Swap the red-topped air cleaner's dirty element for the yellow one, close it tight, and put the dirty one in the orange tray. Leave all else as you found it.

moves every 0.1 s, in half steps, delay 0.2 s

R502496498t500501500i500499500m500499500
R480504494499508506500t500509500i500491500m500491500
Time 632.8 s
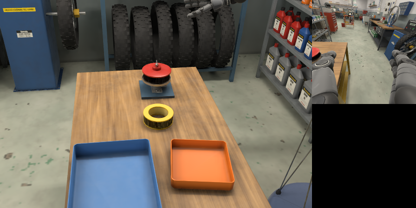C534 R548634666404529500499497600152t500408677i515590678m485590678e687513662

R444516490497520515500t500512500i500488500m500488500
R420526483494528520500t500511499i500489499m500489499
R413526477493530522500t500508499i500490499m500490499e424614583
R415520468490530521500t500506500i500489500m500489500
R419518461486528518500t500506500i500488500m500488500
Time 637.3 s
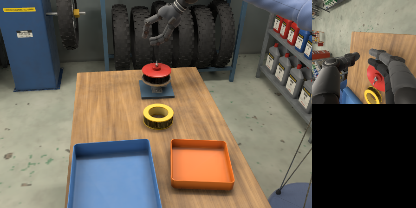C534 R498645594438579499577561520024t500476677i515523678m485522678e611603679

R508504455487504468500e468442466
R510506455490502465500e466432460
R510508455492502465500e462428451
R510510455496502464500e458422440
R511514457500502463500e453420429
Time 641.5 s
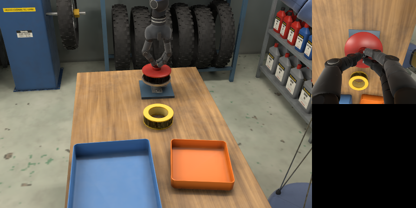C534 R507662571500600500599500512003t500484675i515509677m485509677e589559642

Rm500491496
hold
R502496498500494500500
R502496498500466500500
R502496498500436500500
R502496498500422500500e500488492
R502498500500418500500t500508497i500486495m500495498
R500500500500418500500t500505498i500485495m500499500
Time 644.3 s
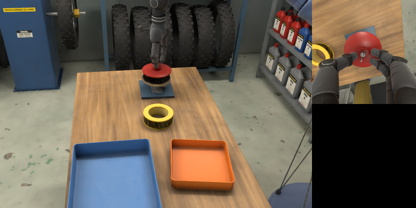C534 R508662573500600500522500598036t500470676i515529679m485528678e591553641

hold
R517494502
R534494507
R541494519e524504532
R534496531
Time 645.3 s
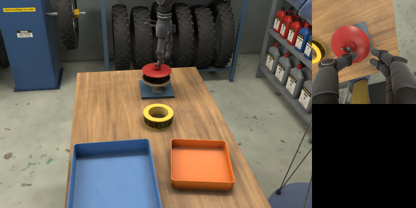C534 R511661584500600500522500598037t500469677i515529679m485528678e597555649

R462496466e467492454
R483496451t500499501
R507496447t500497501
R529496457t500496502
R547496473t500495501
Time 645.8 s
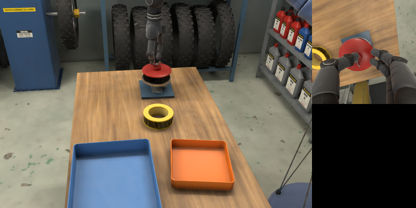C534 R504661576501600500522500597031t500474676i515529679m485528678e591553640

R555496498t500495501
R550496522
R530496540e525508537
R508498552t500502500
R481498545
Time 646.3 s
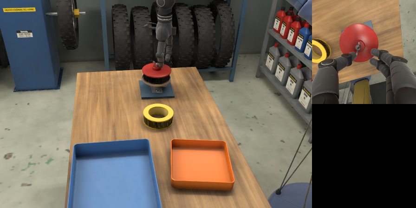C534 R515661577500600500522500598039t500466677i515529679m485528678e596554648

R462498531t500504499
R452496507t500505499
R453496484t500504499
R466496460t500501500
R486496448
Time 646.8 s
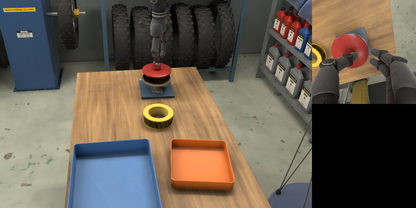C534 R505661583501600500522500598033t500473676i515529679m485528678e594555645

R513496450t500497501e489494478
R536496459t500496501
R551494480t500495501
R554496504
R543498529
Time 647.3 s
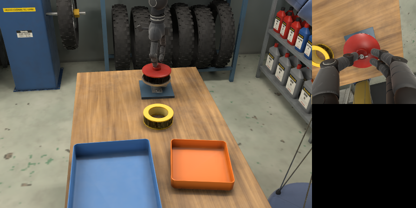C534 R509661573500600501522499597035t500471677i515529679m485528678e592553642

R524498544500498500500
R499498549
R477498544t500503499e501504506
R460496523t500504499
R451494501t500504499
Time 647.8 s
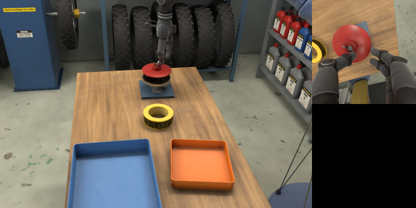C534 R512661583500600500521500598039t500467677i515529679m485528678e597555650

R456496477t500502500
R470498458
R496496448
R519496449t500497501
R542496466t500496501
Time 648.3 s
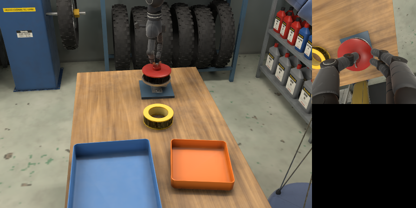C534 R503661577500600500522500598032t500474676i515529679m485528678e591554641

R554496486t500495501e517502523
R552496511e526504535
R540496532
R517498547
R495498550
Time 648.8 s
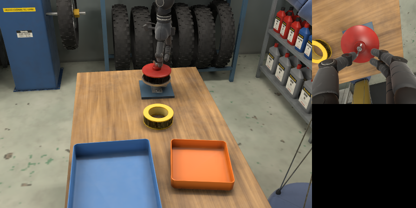C534 R514661576499600500522500598039t500467677i515529679m485528678e596554647

R471498537t500504499
R455496518
R451496493t500505499
R457496471e465492453
R477496454
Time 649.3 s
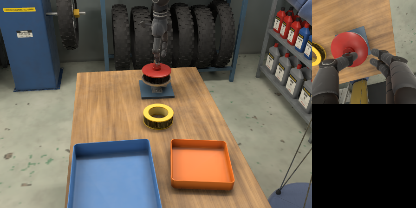C534 R506661584500600500521500598034t500472676i515529679m485528678e594555646

R502496446t500497501
R529496455
R546496469t500496501
R554496494t500496501
R549496518
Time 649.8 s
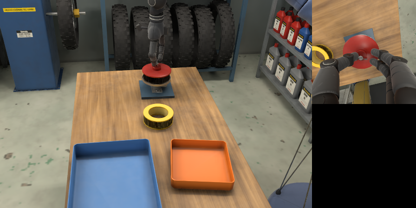C534 R508661573500600501522499598034t500471676i515529679m485528678e592553641

R533498538t500499500e525510537
R513498548e521508530
R486498546t500502499
R465496537t500504499
R453496511t500505499
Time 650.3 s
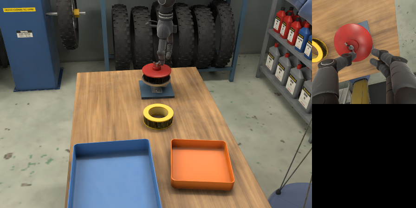C534 R513661582500600500521500598040t500466677i515529679m485528678e598555650

R450496487t500504499
R463498463t500501500
R483496451
R511496450t500497501
R534496460e499496496
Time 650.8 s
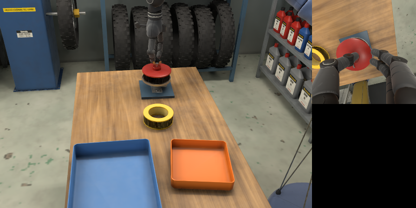C534 R503661578500600500521500598032t500474675i515529679m485528678e591554641

R547496481t500496501
R545494500t500496501
R521498501t500499500
R492502494
R481504488
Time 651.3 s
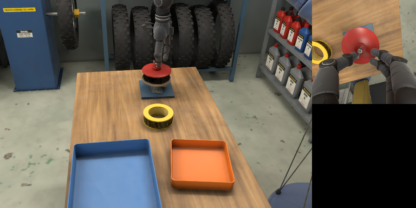C534 R511661574499600500521500598036t500470677i515529679m485528678e593554644

R481502488
R492498492
hold
R502496500
hold
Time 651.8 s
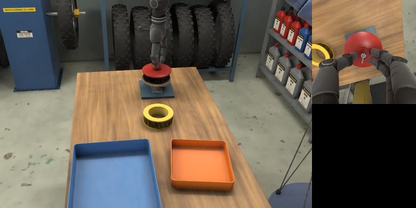C534 R508662572500600500522500598036t500470676i515529679m485528678e591554641

hold
hold
R503498495500508500500t500505500i500494499m500495500
R503498493500514500500
R501498496500510500500i500494499
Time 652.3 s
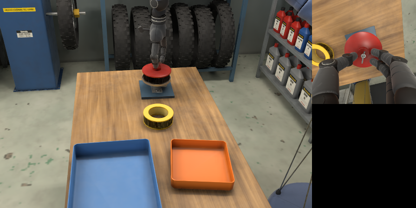C534 R508662572500600500524500597034t500471676i515528678m485527678e590554641

R502498498500504500500t500504500i500495500m500495500
Rt500504500i500496500
Rt500504500i500496500m500495500
Rt500504500i500495500m500495500
R502496500t500504500m500495500
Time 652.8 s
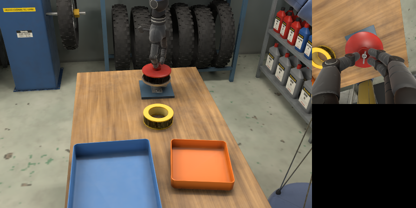C534 R507662571500600500528500596019t500478676i515520678m485520678e590554640

Rt500504500i500496500m500495500
Rt500504500i500495500m500495500
Rt500504500m500495500
Rt500499500i500495500m500495500
Ri500495500m500495500
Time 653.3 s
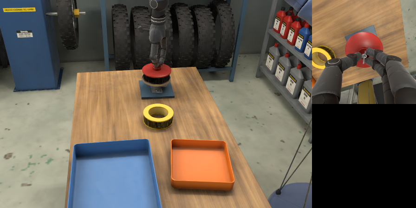C534 R507662571500600500528500596007t500483677i515513678m485513678e590554640

Rt500503499i500499499m500499499
Rt500507498i500499499m500499499
Rt500510497i500497498m500497498
hold
Ri500495498
Rt500507498
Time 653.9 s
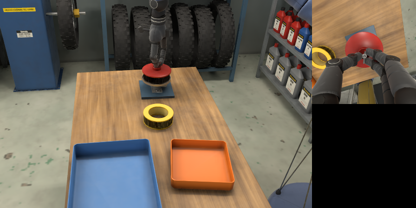C534 R507662571500600500528500596005t500484676i515513678m485511678e590554640

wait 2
R504496499500488500500
R504492499500478500500
R502488500500474500500e501492494
R502486500500476500500e503490493
R503482497500480500500
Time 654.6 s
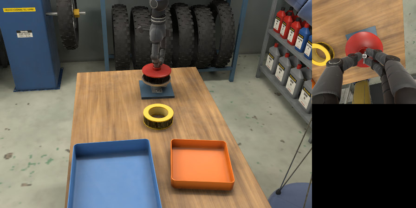C534 R507662571500600500516500599005t500484677i515512678m485511678e591553640

R503480497500484500500
R502478500500488502500
R504478499500490502500
R514474499500494500500
R528472498
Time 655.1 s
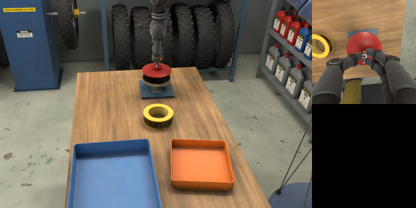C534 R508657572500600500501500600005t500485677i515513678m485511678e592550640

R551480499500498500500
R572492500
R591502502500498500500e535508547
R601504502500496498500e540510552
R609508500500496498500e539518555
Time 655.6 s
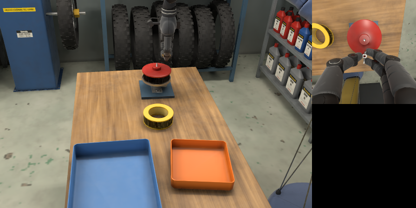C534 R522654572499600500499500600005t500485677i515513678m485511678e600550649

R607516503500496498500e537526553
R595540503500496498500e527536547
R578566501500496498500e512544536
R549588499e495546522
R524598499500496498500
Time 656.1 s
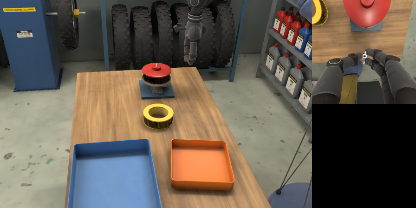C534 R548663573499600500495500600005t500485677i515513678m485511678e608557662

R510596500
R504584499500498500500
R502568500e481548506
R504554499500498500500e484554512
R504538499
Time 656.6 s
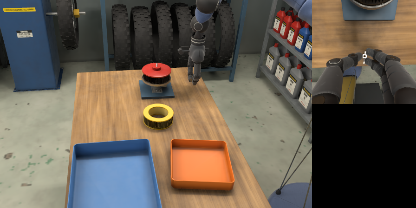C534 R551688573500600500493500600005t500485677i515513678m485511678e602568662

R502526500
R502510500
hold
hold
Rt500505498i500496498m500496499
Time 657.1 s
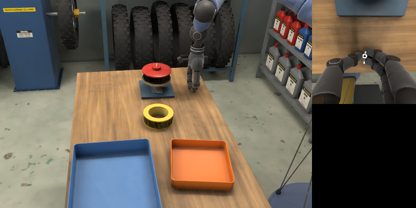C534 R551694574501600500492500600005t500485677i515513678m485512678e601573663

Rt500502499i500498499m500499499
R502498498500500502500t500499500i500501500m500501500
Rt500498500i500502500m500502500
Rt500496500i500503500m500503500
Rt500495500i500504500m500504500
